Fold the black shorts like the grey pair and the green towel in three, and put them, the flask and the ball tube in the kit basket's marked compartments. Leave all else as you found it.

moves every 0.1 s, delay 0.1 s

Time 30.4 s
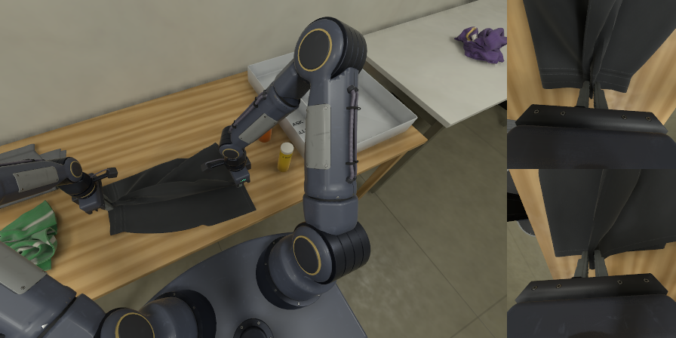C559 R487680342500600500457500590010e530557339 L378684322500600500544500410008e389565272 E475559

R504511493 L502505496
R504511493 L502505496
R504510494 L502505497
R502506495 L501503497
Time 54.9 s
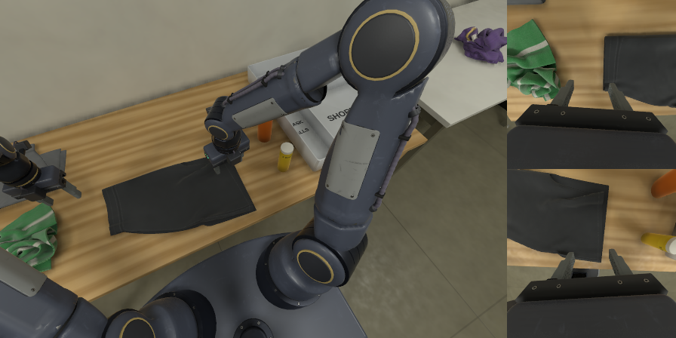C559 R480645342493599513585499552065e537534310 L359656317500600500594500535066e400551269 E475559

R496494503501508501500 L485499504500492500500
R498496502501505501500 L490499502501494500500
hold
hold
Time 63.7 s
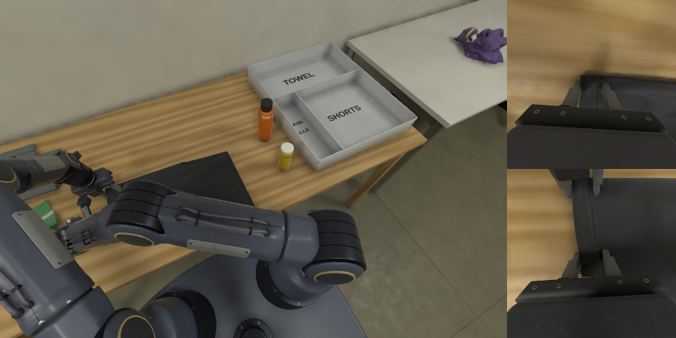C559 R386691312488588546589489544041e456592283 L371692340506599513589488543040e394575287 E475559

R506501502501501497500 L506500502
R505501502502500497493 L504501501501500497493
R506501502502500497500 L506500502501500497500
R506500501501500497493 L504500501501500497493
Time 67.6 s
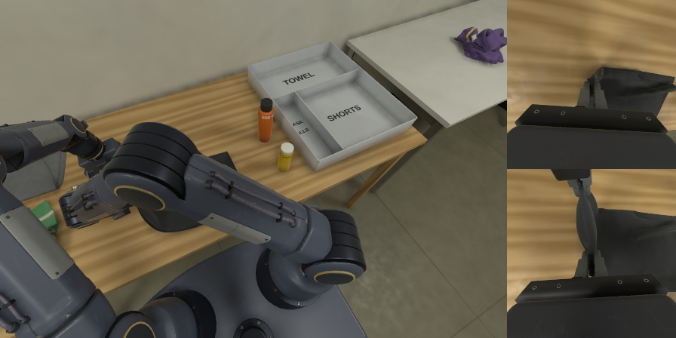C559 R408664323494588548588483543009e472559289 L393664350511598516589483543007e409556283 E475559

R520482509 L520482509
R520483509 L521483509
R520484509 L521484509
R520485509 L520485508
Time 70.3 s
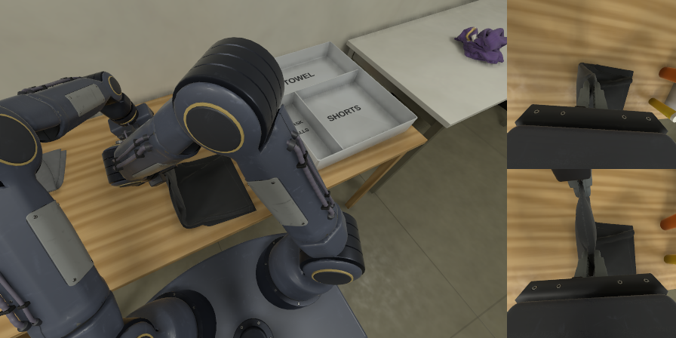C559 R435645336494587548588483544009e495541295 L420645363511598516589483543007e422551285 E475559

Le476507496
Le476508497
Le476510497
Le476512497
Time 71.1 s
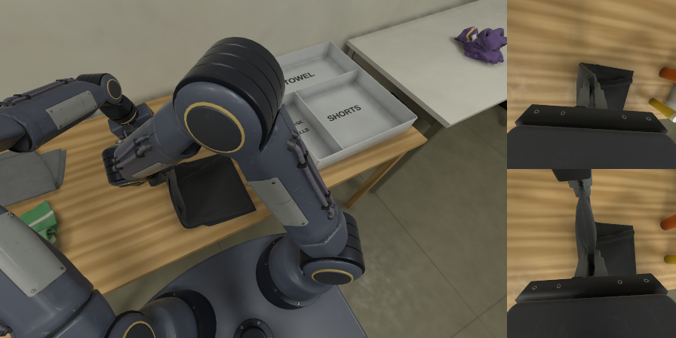C559 R435645336494587548588483544009e495541295 L420645363511598516589483543007e403559282 E475559

Le478519499
Le479521500
R503500500 L504500500e485518502
R508502502 L508502502e494512505
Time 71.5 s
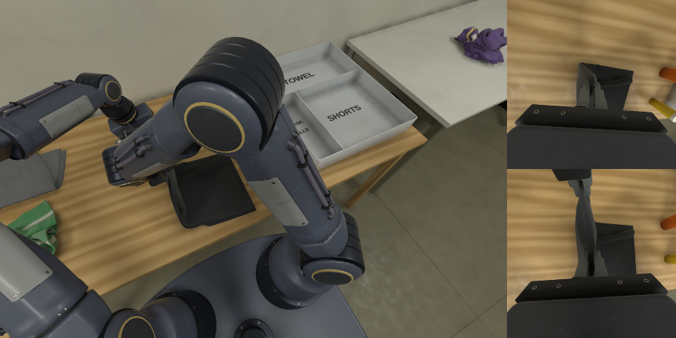C559 R435645336494587548588482544009e496541295 L420645364511598516589483543007e395566281 E475559

R511504504 L511503504
R512504505 L513504505
R513505505 L513504505
R513505505 L513505505500500499500
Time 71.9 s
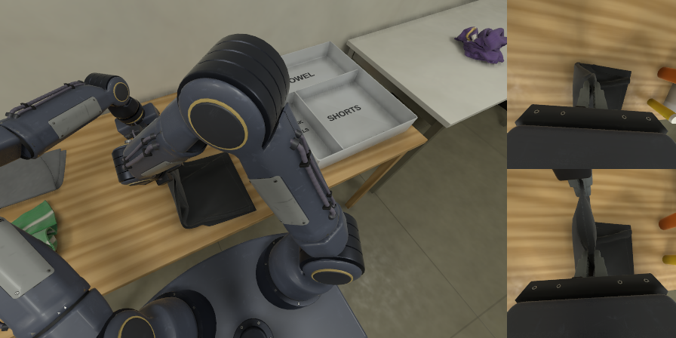C559 R439647338494587548588483544009e497540296 L424647366511598516589483543007e396568284 E475559

R514506505501500499500 L514506505
R514506505 L514506506
R515507505 L515506506
R516507506 L516508506501500499500
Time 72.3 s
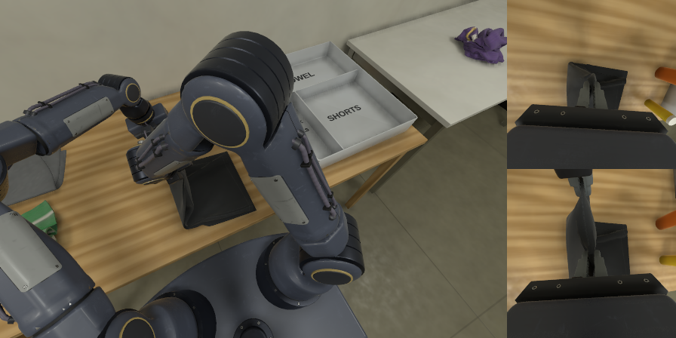C559 R445650341494587549588481543009e498540296 L430650368512598516588482543007e399570288 E475559

R517509506 L517509507
R517510507501500499500 L517509507
R518510507 L518510507
R519511507 L518511508
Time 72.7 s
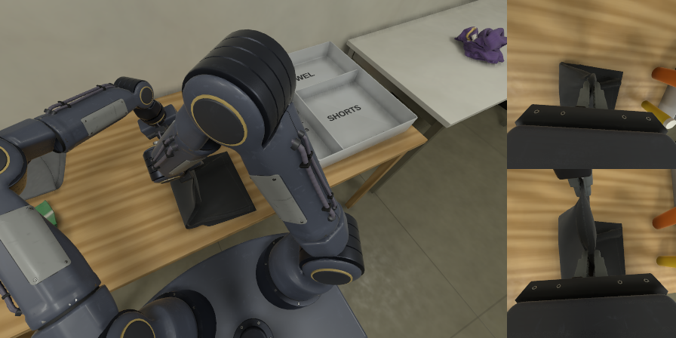C559 R452654344495587549588480543009e497540296 L437654371513598516588481543007e402573292 E475559

R518512507 L519512508501500499500
R518513508 L519512508
R519513507501500499500 L518513507e508514513
R519514507 L518513507500500499500
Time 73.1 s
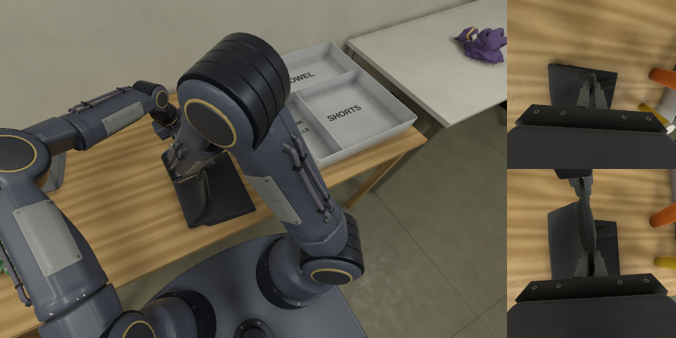C559 R459660348495587550588480543009e495541296 L444660375514598517588480543007e406577297 E475559

R518514507 L518514507
R517514507501500499500 L518514508501500499500
R517515507 L518515507501500499500
R516515507501500499500 L516514507501500498500
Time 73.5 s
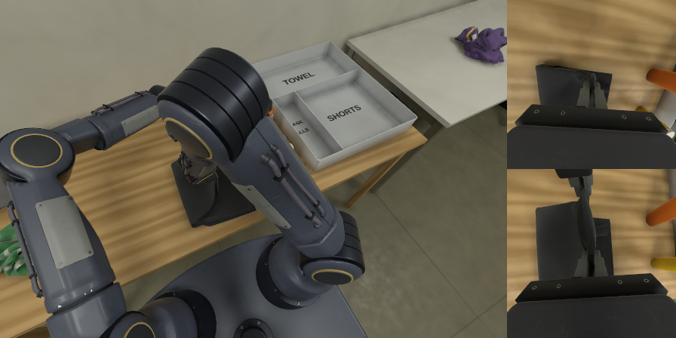C559 R465665351496586551588478543009e491544295 L450665378515597517588479543007e409581301 E475559

R516515506 L515515506
R515516505500500499500 L514514506501500499500
R515516504500501498500e449545454 L514514505
R514514505e452551455 L513514505501500499500
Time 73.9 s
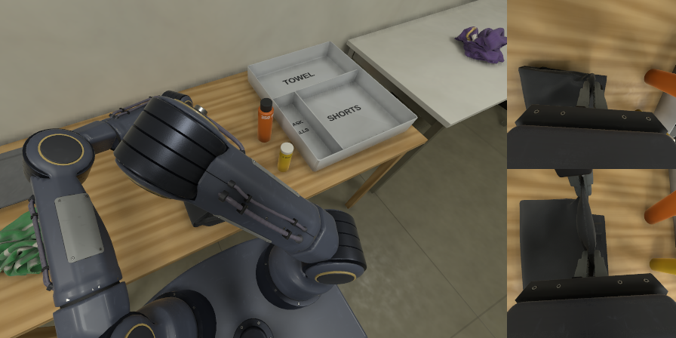C559 R472673354498586550587477543009e472557281 L457673381517597517587477543007e414587306 E475559

R511511505501500499500e469542474 L512513505501500499500
R511512505501499500500e480533491 L511513505
R510512504e484528496 L511512504501500499500
R510512504501500499500 L510511503
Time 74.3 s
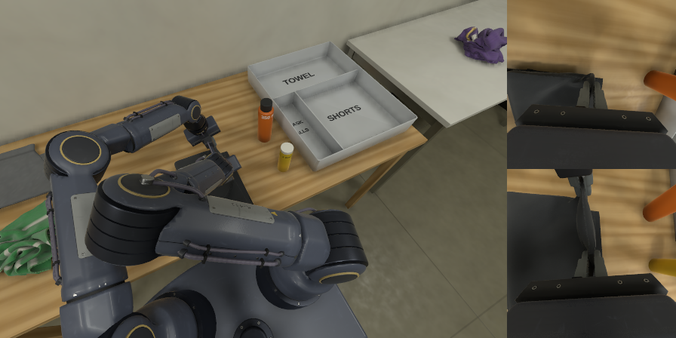C559 R476678356499586551587476543009e464569274 L461678383518597518587476543007e417591308 E475559

R509511503 L509511503
R508510503 L508510503
R509510503 L508510503501500499500
R508510503 L507509503
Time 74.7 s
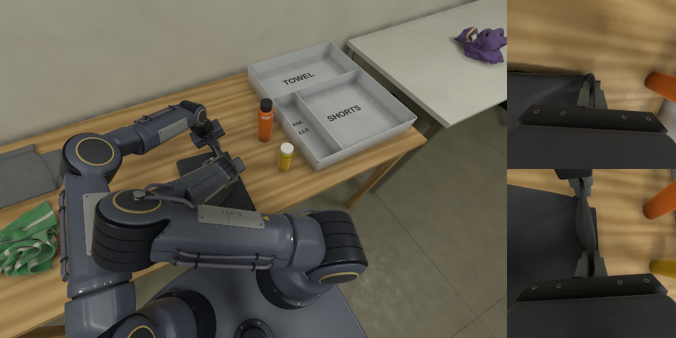C559 R480683358499586552587475542009e458581273 L465683385519596519587475542007e421595310 E475559

R506507502501500499500 L506507502
R503503500 L504503501
hold
hold
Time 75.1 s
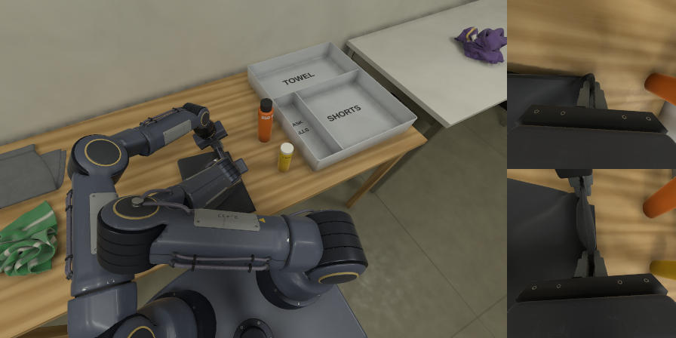C559 R481685359500585553587474542009e457585273 L466685386519596519587474542007e422597311 E475559

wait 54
R501500500500500500540 L500499499500500500540
R501499500500500500540 L500499499500500500540
R501499499500500500540 L501499500500500500540
R501499499500500500540 L501499500500500500540
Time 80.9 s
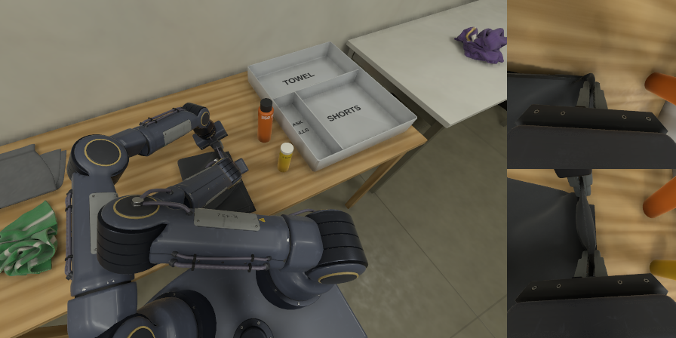C559 R481685359500585552587474542009e457585273 L466685386519596519587475542008e422597311 E475559

R500500499500500500540 L501499499500500500540
R500500499500500500535 L500499499500500500536
hold
hold
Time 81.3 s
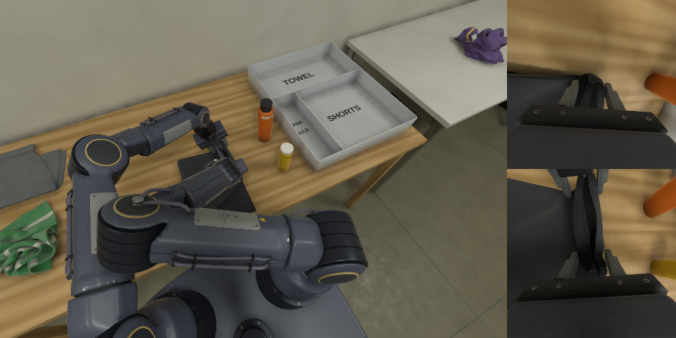C559 R481685359500585552587474542063e457585273 L466685386519596519587475542063e422597311 E475559

R501499500
hold
hold
hold
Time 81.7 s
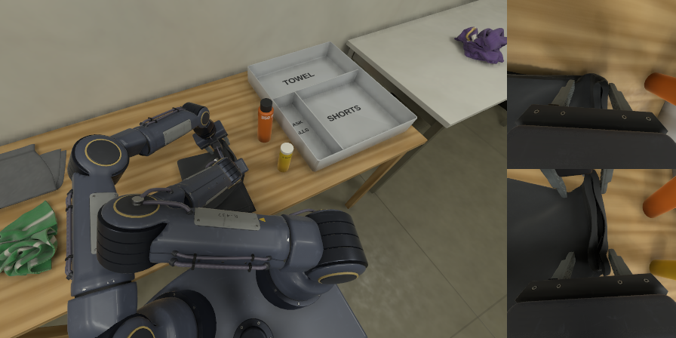C559 R481685359500585552587474542063e457585273 L466685386519596519587475542064e422597311 E475559

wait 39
R500499499
hold
hold
R501499499
L501498499
hold
L501499499500500499500
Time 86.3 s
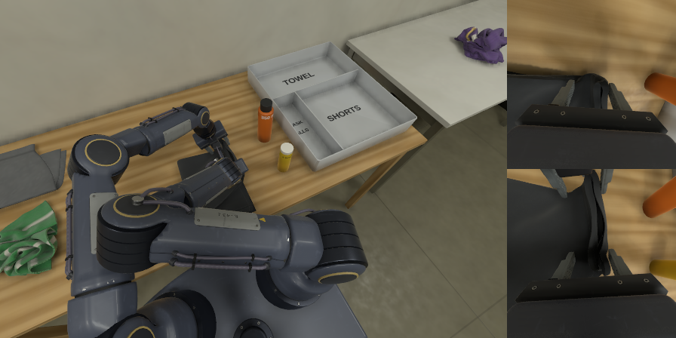C559 R481685359500585552587474542063e457584273 L466685386519596519587475542064e422597311 E475559

L500499499
R500499500 L500499499
hold
hold
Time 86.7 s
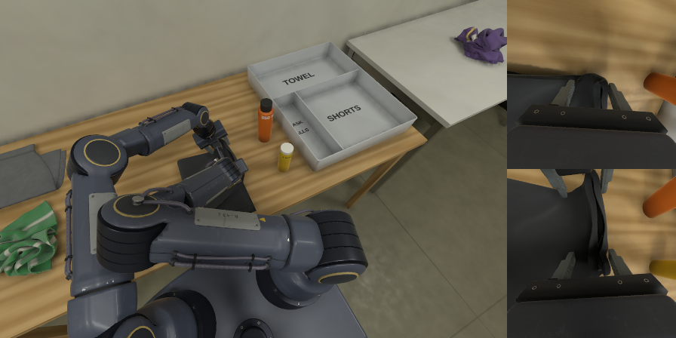C559 R481685359500585552587474542063e457584273 L466685386520596519587474542064e422597311 E475559

R501499499
hold
hold
L500500498
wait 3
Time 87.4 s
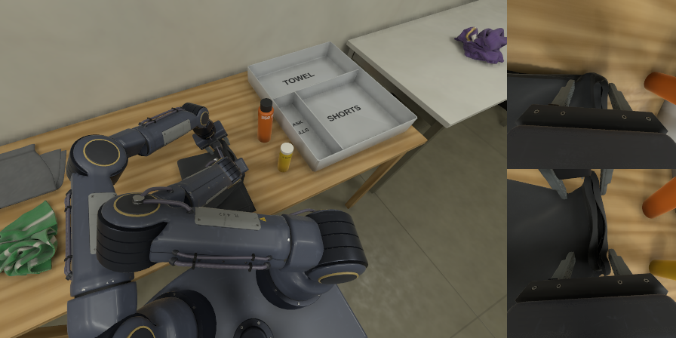C559 R481685359500585552587474542063e457584274 L466685386520596519587474543064e422597311 E475559

hold
Le496507500
Le489517499
Le487523499
Le488525499
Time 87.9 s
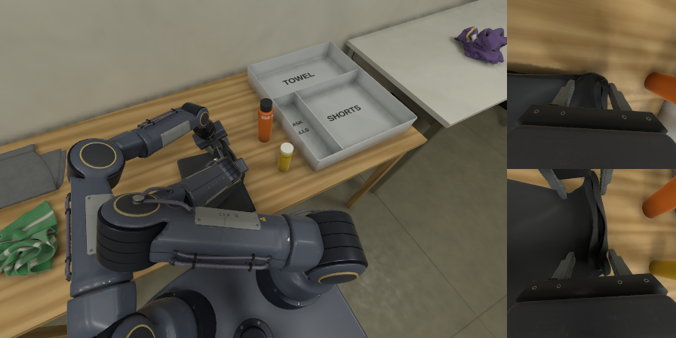C559 R481685359500585552587474542063e457584274 L466685386520596519587474542064e418602310 E475559

Le490523498
Le491525498
Re500501502 Le493528498
Le494530496
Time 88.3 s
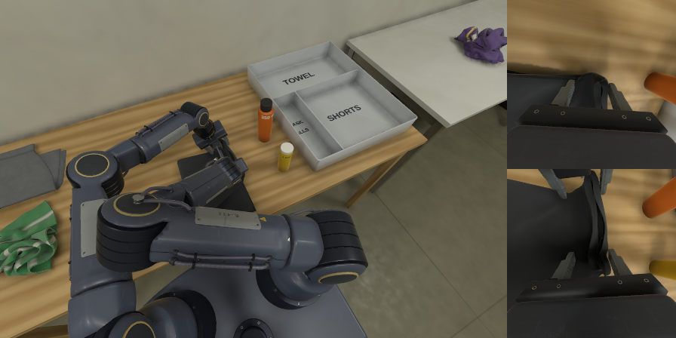C559 R481685359500585552587474542063e457584274 L466685386520596519587474542064e414612309 E475559

Le498530498
Le500530497
L501499499e502530497
R502499499 L502498499e504522498
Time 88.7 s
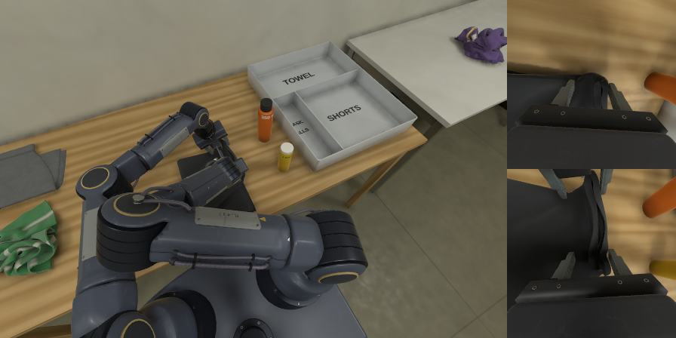C559 R481685359500585552587474542063e457584274 L466685386520596519587474543064e414625308 E475559

R505500500 L505500499e505511500
R507499501 L508499500e507504502
R508499501 L510499500501500500500e506502502
R509499501 L511499500e506500502
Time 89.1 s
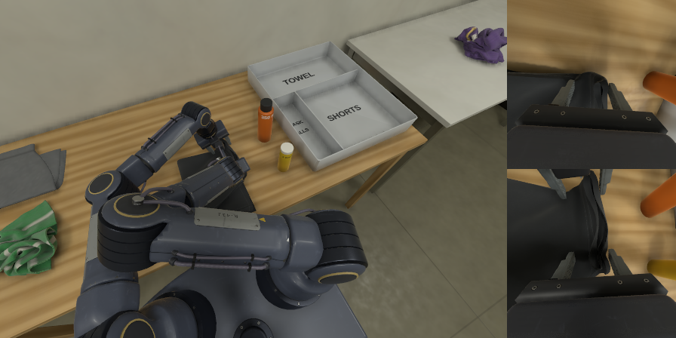C559 R483685359500585552587474542063e457585274 L468685386520596519587474543064e415628308 E475559

R511499501 L511500500
R512500502e497510503 L512500500
R512500502500500499500e497510503 L513499501
R513499503 L513499502501500499500
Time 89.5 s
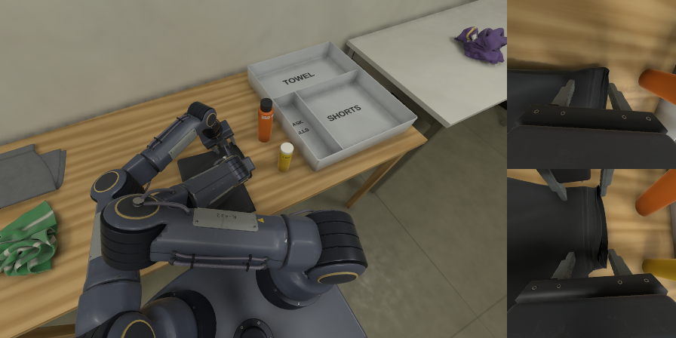C559 R488685360501585552587474542063e455589275 L474685386520596519587473542064e419627310 E475559

R514499504501500499500 L513499503
R514500504 L513500504
R513500503 L514499505501500499500
R514500504500500499500 L514500505
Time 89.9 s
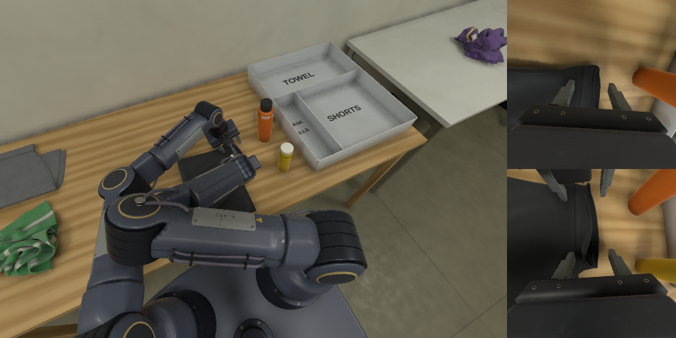C559 R493685362501585553586472542063e455592277 L479685388521596520586472542064e423627311 E475559

R513501504e498510508 L514500504
R512501504501500499500 L513500503500500499500
R512500503 L512500503
R510500503501500499500 L510500504501500499500
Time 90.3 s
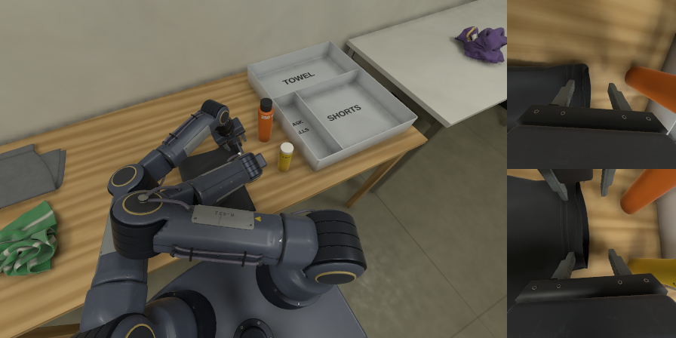C559 R498685364502585553586471542063e454595280 L483685390522595520586471542064e427626312 E475559

R509500503 L509500504e512506501
R508501503 L508500503
R508501502500500499500 L508500502
R505500501 L505500501
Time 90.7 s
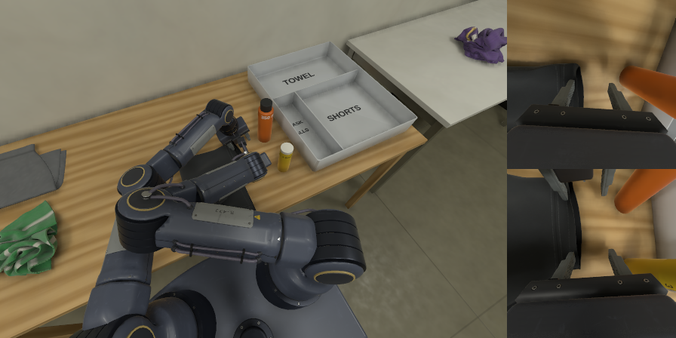C559 R502686365503584554586470542063e454599283 L488686392523595521586470542064e433628313 E475559

R503499500 L503500500e504504499
hold
hold
hold
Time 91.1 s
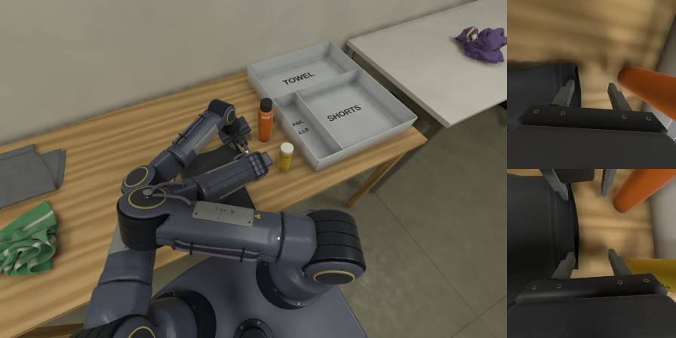C559 R502686366504584554586470542063e454599284 L488686392523595521586470542064e434629313 E475559

L500499499
hold
R500500499
L500499499
R500500499
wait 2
R498490498 L498490498500500499500
R496481497e502479492 L497480497
R494476496501500500500 L495475497
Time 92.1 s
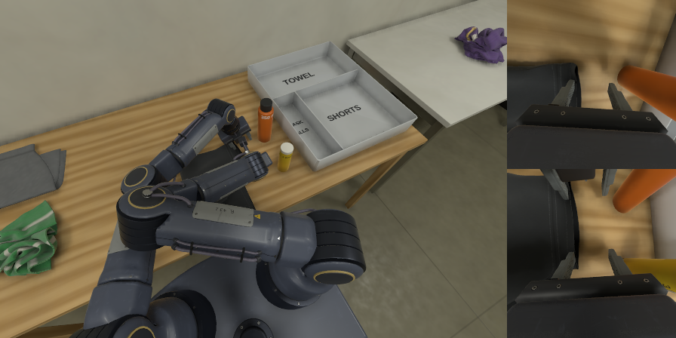C559 R502683365504584554586470542063e454594282 L488683392524595521585469542064e432627313 E475559

R494477497 L494477496
R495479497 L493479496
R495480497e508474493 L492481495
R494482496499501500500e509476494 L490483494
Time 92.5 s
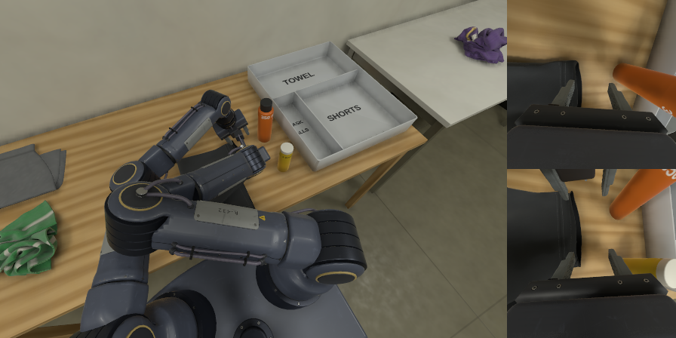C559 R499674364504584554586469542063e457583278 L485674391524595521585469542064e428623313 E475559

R494484496498501501500 L487483492499500501500
R493485496498500502500 L483483491499500502500e487495498
R494486496498500501500 L481484490499500503500
R494486496497501501500 L477484488499500503500
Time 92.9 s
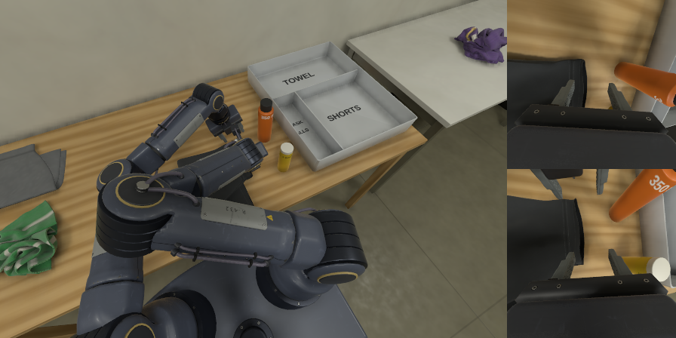C559 R497668363503585552586472542063e462573276 L479667388522595520586471542064e421621311 E475559

R493486496497501502500 L474484487499500502500
R493486496497500502500 L470485485499500502500e475494492
R493486496497500502500 L467485483498500503500e474496489
R493486496497501502500 L464485482498500503500e472495487
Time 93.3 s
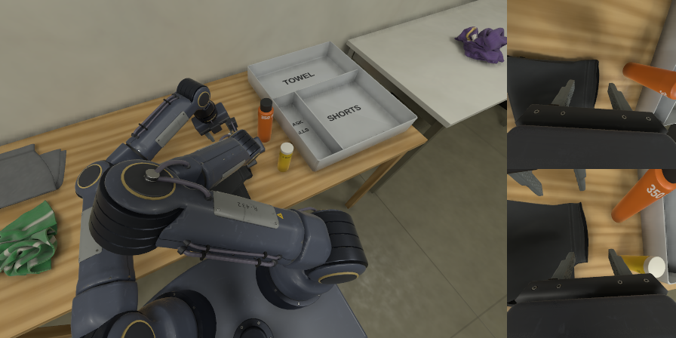C559 R494662361501588548587475543063e467564275 L468661382519596519587475542064e411618308 E475559

R493486495496501502500 L462486481498500503500e471496485
R494486496496501502500 L461487480499500503500e471496484
R496486496496501502500 L460488480498500503500e471494482
R497485497496500501500 L461489480498500503500e474494483
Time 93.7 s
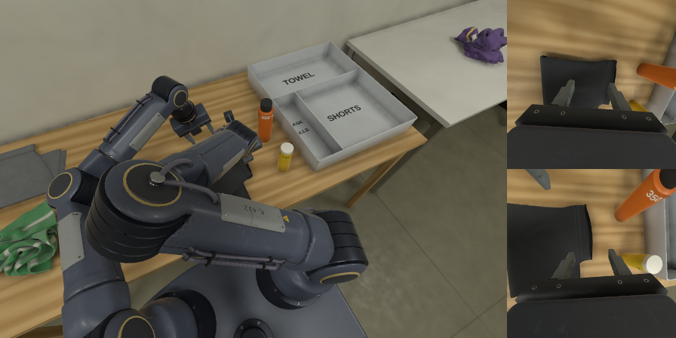C559 R491657360499590543588480542063e469561272 L451656374515597517588479543064e398616301 E475559

R497483498496500501500 L463490481498500503500e475495481
R498483499496500501500 L463491480498500503500e477495482
R498483499495500501500 L463492480497500502500e478497481
R499483499495501501500 L463492479497501502500e479496481
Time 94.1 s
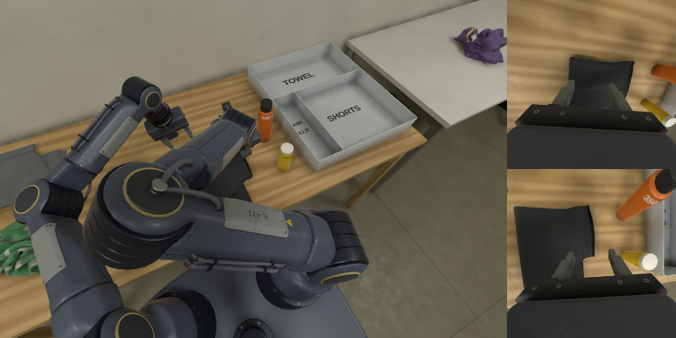C559 R490651360498592539589484543063e470560271 L437653367511598515588483544064e390614295 E475559

R499482499495501501500 L464491479497501502500e480496480
R499483499495500500500 L464491478498500502500e479492478
R498484499495500500500e500498502 L466493478497500502500e480484476
R499485500495501501500e504495505 L466493478497500502500
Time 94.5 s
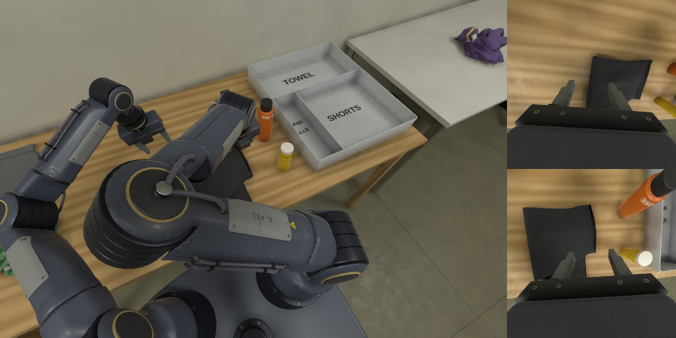C559 R489643359498595531589488544063e472558271 L420649358509599511589487544064e379610283 E475559

R499485500495501501500 L468493478498500502500
R499485501495500501500 L468494478498500502500e484483474
R499486500495500500500 L470495479498500502500e487482477
R500486500496500500500 L471495479498500502500e488488477
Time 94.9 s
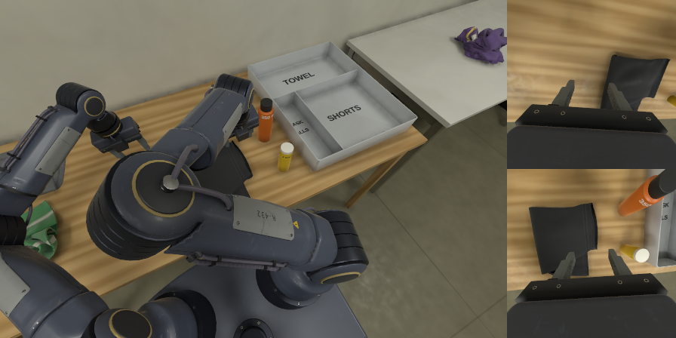C559 R488637360497597524589492544063e474555273 L406646349506600508589491544064e373604272 E475559

R500487500496500500500 L473496480498500501500
R500488500496500501500 L474496481498500501500
R501488501496501501500 L475496482498500502500
R501489501497501501500 L477497482498500502500e494485480
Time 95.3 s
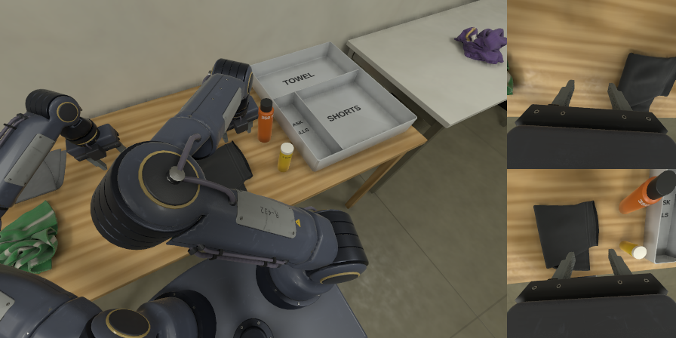C559 R488632360497598518589494544063e475554275 L396645342505600505590493544064e370602265 E475559

R501490500497500500500 L479497483498500501500
R501490500497500500500 L479497483498500501500
R500491501497500500500 L480498485
R500491500497500501500 L481499485499500502500
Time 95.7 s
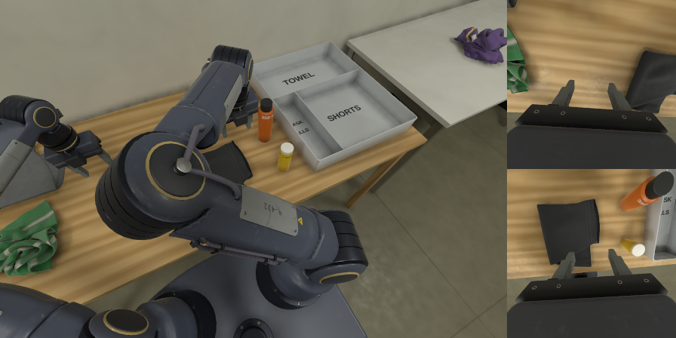C559 R487627360497599513590497544063e476553277 L385644334503600502590496544064e367597256 E475559

R500492500497500501500 L483499486499500502500
R501492500497500500500 L483498486e497500490
R502493501498500500500 L484499487498500501500e497502490
R502495500 L490499491
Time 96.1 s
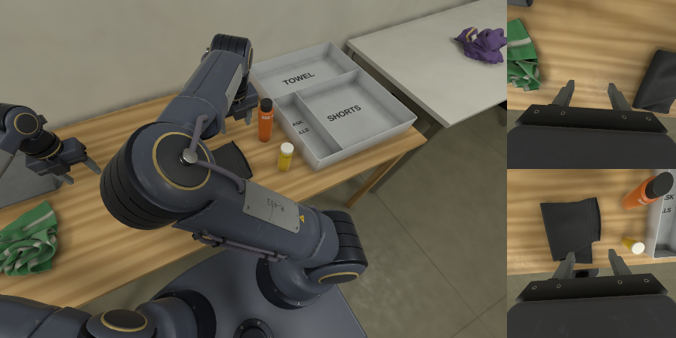C559 R487624361497600509590499544063e477552279 L377644328501600501590499544064e365596250 E475559

hold
R501499499
hold
hold
hold
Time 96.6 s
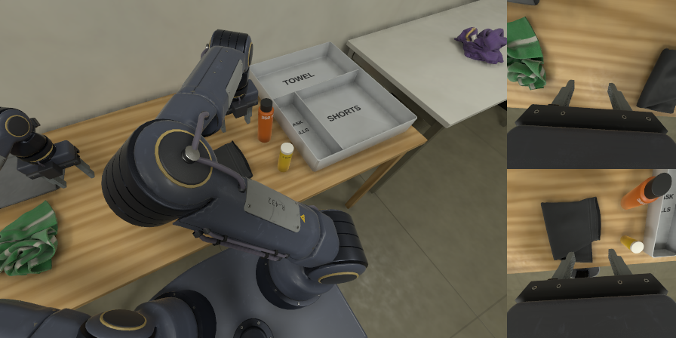C559 R487624361496600509590499544063e477552279 L376644326501600500590500544064e365596250 E475559

R502500500 L502499500
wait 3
E508499
E532496
E565492
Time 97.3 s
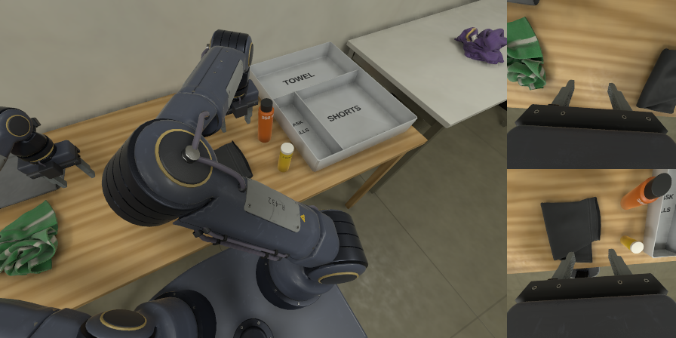C559 R489624361496600509590499543063e478552280 L377644328501600500590500543064e366596252 E476559

E594489
E607487
E599488
E572491
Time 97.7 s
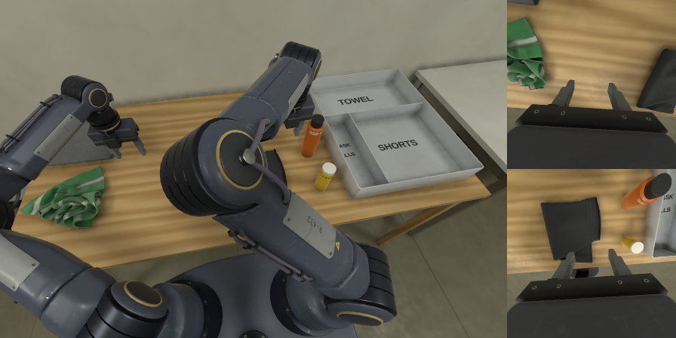C557 R536624356500600510600499507063e496553284 L420645366501600500600500507064e381597299 E497556

hold
hold
hold
hold
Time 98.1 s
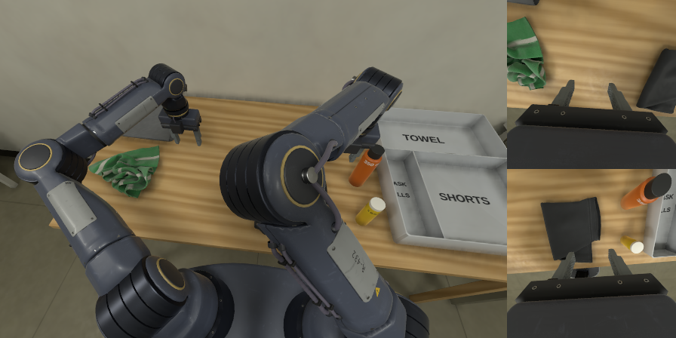C555 R558625347502600509599499488063e506553284 L446645378500600500599500488064e396597320 E508555

R501499499
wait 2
B500503501
B501510504
B502520508
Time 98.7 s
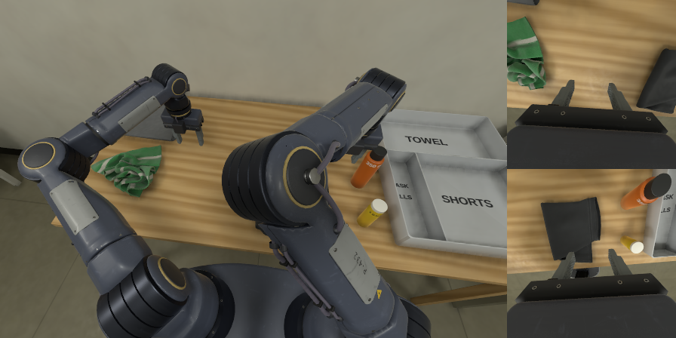C555 R559625347502600509599500488063e505553284 L447645379500600500599500488064e395597320 E508555

B504530512
B505540515
B505548518
B506555521
